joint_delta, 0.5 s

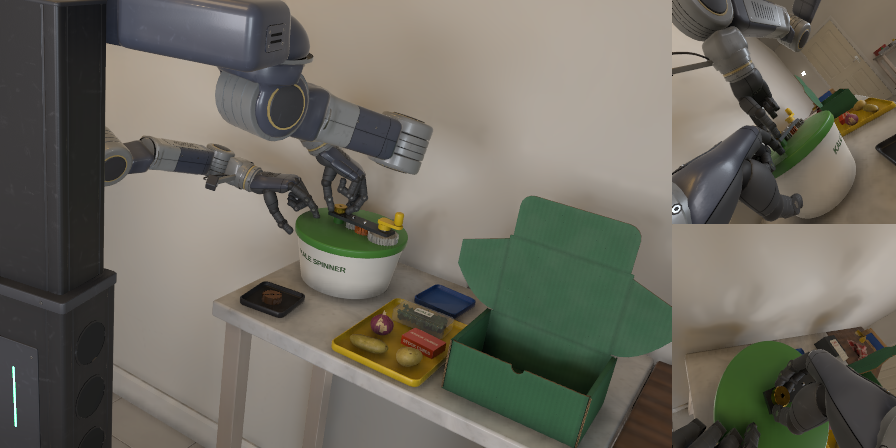R joints 26 73 -91 80 41 -104 117, 552 -194 979, 1 1 -100, 41 -91 0, 20, tips 12 28 124, 24 63 125, 6 64 125, -10 43 56, -22 42 51. L joints -4 45 -27 32 102 -70 -102, 545 -113 926, 0 -66 -75, 1 75 -66, 40, tips 15 -10 124, 15 -85 125, 6 -44 74, -10 -40 66, -21 -39 59. Torso joints 668. Base. Camera -845 -640 1518, 88 29 -37, 35 -93 12

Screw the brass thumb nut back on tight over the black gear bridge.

R337556500140772387883483t506515496i499494498m499494497r500500500l501499501 L498500497492493504499485t500500500i501516499m500500499r500500500l500500499 B500500500
